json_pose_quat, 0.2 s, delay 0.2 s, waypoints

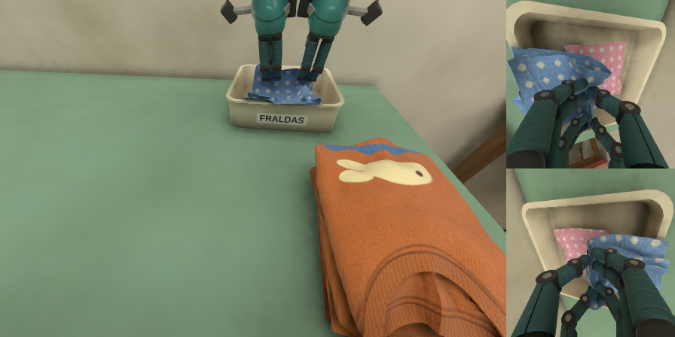R 632 -53 104, 34 8 -94, -94 0 -34, 0, tips 0 -9 145, 12 9 146, -12 8 147. L 630 19 103, 33 -9 -94, 95 1 33, 0, tips 0 4 145, 12 -12 147, -12 -9 147. Base. Head 7 46. Camera 188 10 242, 69 8 -72, 12 -99 0
{"right": {"position": [0.632, -0.053, 0.104], "rotation": [0.149, -0.700, 0.692, -0.092], "gripper": 0.000, "thumb": [0.000, -0.009, 0.145], "index": [0.012, 0.009, 0.146], "middle": [-0.012, 0.008, 0.147]}, "left": {"position": [0.630, 0.019, 0.103], "rotation": [0.149, 0.699, 0.694, 0.085], "gripper": 0.000, "thumb": [0.000, 0.004, 0.145], "index": [0.012, -0.012, 0.147], "middle": [-0.012, -0.009, 0.147]}, "base": [0.000, 0.000, 0.000], "head": [0.121, 0.798]}

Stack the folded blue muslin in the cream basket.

{"right": {"position": [0.660, -0.052, 0.084], "rotation": [0.182, -0.693, 0.687, -0.123], "thumb": [0.000, 0.007, 0.136], "index": [0.012, -0.003, 0.141], "middle": [-0.012, -0.008, 0.140]}, "left": {"position": [0.658, 0.020, 0.084], "rotation": [0.180, 0.692, 0.688, 0.121], "gripper": 0.001, "thumb": [0.000, -0.013, 0.136], "index": [0.012, 0.001, 0.141], "middle": [-0.012, 0.007, 0.140]}}
